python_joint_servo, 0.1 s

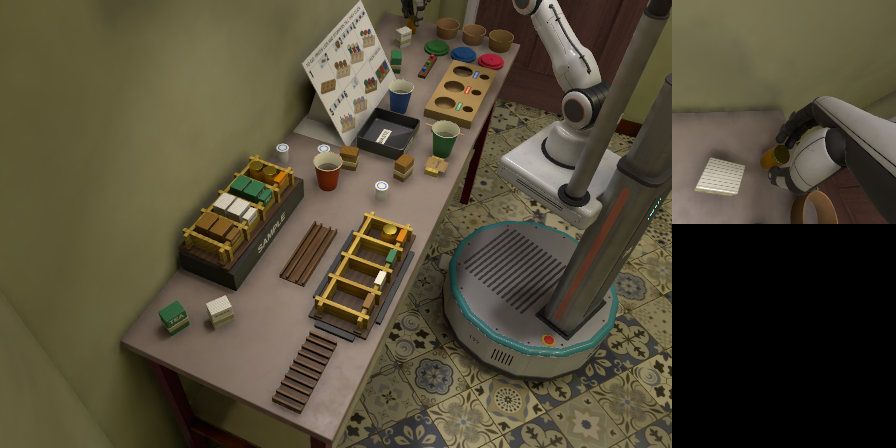R joints 10 50 55 -22 45 5, 886 -146 66, 0 0 -100, 94 -35 0, 45, tips 21 34 177, 34 99 178, 9 100 178, -14 57 94, -30 55 84. Torso joints 461. Base. Camera -486 1440 1188, 50 -44 -75, -65 -76 1
arm.servo_j([0.171, 0.870, 0.968, -0.384, 0.781, 0.084])
arm.gripper.move(0.045)
arm.move_thumb(0.021, 0.034, 0.177)
arm.move_index(0.034, 0.099, 0.178)
arm.move_middle(0.009, 0.100, 0.178)
arm.move_ring(-0.014, 0.057, 0.094)
arm.move_little(-0.030, 0.055, 0.084)
torso.move(0.461)
base.move(0.000, 0.000, 0.000)

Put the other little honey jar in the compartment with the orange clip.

arm.servo_j([0.171, 0.869, 0.970, -0.383, 0.779, 0.086])
arm.gripper.move(0.044)
arm.move_thumb(0.021, 0.035, 0.177)
arm.move_index(0.034, 0.098, 0.178)
arm.move_middle(0.009, 0.098, 0.178)
arm.move_little(-0.031, 0.056, 0.084)
